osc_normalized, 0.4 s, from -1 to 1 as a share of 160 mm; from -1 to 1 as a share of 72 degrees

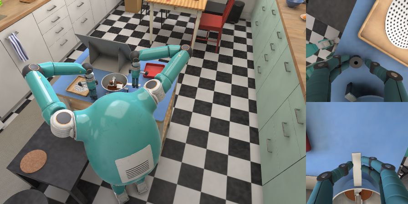R 330 -251 86, 1 1 -100, -82 58 0, 16, tips 0 -17 144, 12 16 146, -12 16 146. L 431 28 18, -1 0 -100, 94 -34 -1, 37, tips 0 28 145, 12 -26 147, -12 -26 147. Base. Camera -565 132 1031, 56 -33 -76, -47 -88 3

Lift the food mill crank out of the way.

[0.000, 0.000, 0.000, 0.000, 0.000, 0.000, 0.98, 0.000, 0.000, 0.000, 0.000, 0.000, 0.000, 0.000, 0.000, 0.000, 0.000, 0.001, 0.186, 0.000, 0.000, 0.000, 0.41, 0.000, 0.000, 0.000, 0.000, 0.000, 0.000, 0.000, 0.000, 0.000, 0.000, 0.000, 0.000]
